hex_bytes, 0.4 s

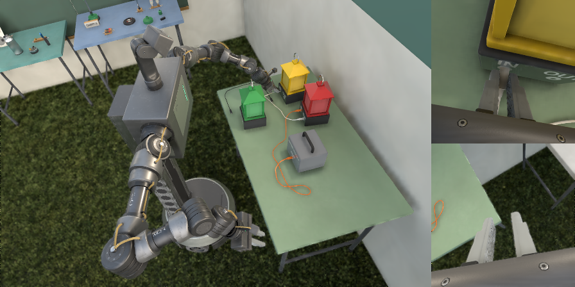R 29 967 302, 62 78 -3, -7 2 -100, 23. L 237 1327 1377, 59 80 15, 24 0 -97, 12. Base. Camera 1374, -10 80 59, 99 13 0

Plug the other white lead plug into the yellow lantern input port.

800800800800800800C9F7CA8017CB800800800FFF8028007FD
